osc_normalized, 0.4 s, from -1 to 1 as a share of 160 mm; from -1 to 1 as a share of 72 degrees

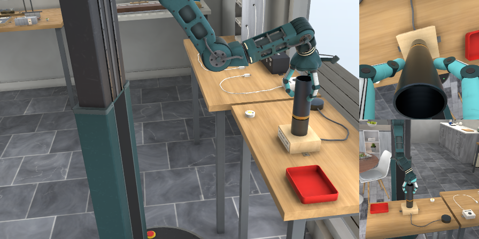R 525 176 1001, 0 -1 -100, -46 -89 1, 53, tips 0 -35 152, 32 18 152, -29 17 152. Base. Camera 366 -1100 1579, -18 86 -47, 98 18 -5

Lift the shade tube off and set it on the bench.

[0.002, 0.000, 0.026, 0.003, 0.002, 0.352, 0.48, 0.000, 0.000, 0.000, 0.000, 0.000, 0.000, 0.000, 0.000, 0.000, 0.000, 0.000, 0.000]
